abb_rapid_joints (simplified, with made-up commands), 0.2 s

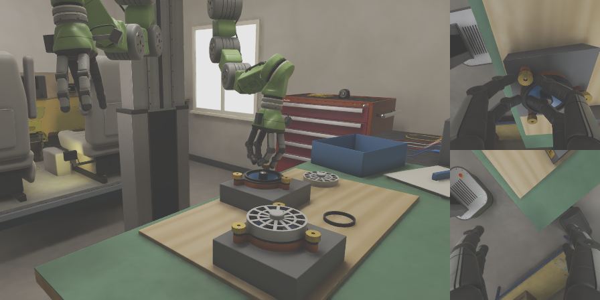R joints 53 -24 96 45 128 149 108, 357 -503 284, 15 2 -99, 78 -61 11, 126, tips 18 -74 147, 18 74 147, -18 74 147, -18 -74 147. L joints -29 1 42 57 51 -120 -119, 470 -64 100, -3 -17 -98, 98 -18 0, 28, tips 19 22 147, 18 -23 147, -18 -12 143, -18 10 143. Torso joints 808. Base. Camera 1002 -804 351, -65 72 -23, 74 67 1
T_ROB_R: MoveAbsJ [52.6,-24.1,96.4,45.3,127.7,148.6,107.9], v10, fine, tool0;
T_ROB_R: g_MoveTo 126.1;
T_ROB_R: Set_thumb [18.4,-73.9,146.7];
T_ROB_R: Set_index [18.4,73.7,146.7];
T_ROB_R: Set_middle [-18.4,73.7,146.7];
T_ROB_R: Set_ring [-18.4,-73.7,146.7];
T_ROB_L: MoveAbsJ [-28.7,1.4,42.0,57.0,50.5,-120.0,-119.3], v10, fine, tool0;
T_ROB_L: g_MoveTo 28.2;
T_ROB_L: Set_thumb [18.9,21.7,146.5];
T_ROB_L: Set_index [18.4,-22.5,147.0];
T_ROB_L: Set_middle [-18.4,-11.6,142.8];
T_ROB_L: Set_ring [-18.4,9.9,142.9];
Set_torso [808.3];
Set_base [0.0,0.0,0.0];

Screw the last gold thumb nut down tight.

T_ROB_R: MoveAbsJ [52.6,-24.0,96.1,45.4,127.8,148.5,108.1], v10, fine, tool0;
T_ROB_R: Set_ring [-18.4,-73.6,146.7];
T_ROB_L: MoveAbsJ [-29.9,-2.1,44.0,59.3,43.8,-114.0,-91.1], v80, fine, tool0;
T_ROB_L: g_MoveTo 27.4;
T_ROB_L: Set_thumb [18.9,21.3,146.5];
T_ROB_L: Set_index [18.4,-22.1,147.0];
T_ROB_L: Set_middle [-18.4,-19.6,145.8];
T_ROB_L: Set_ring [-18.4,19.0,145.9];
Set_torso [809.2];
Set_base [0.1,-0.1,0.0];
